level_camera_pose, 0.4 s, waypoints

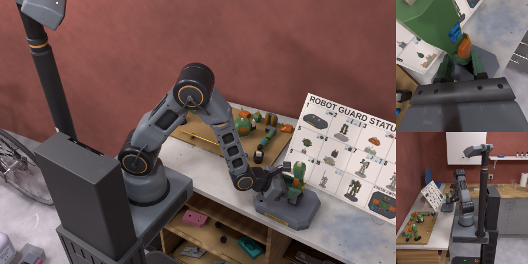R 263 1016 921, 88 46 12, 10 7 -99, 37. Base. Camera 1121, -2 64 77, 100 4 0
R566754480588546512510507401037 B500500500

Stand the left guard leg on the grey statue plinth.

R566756480588545512510507401022
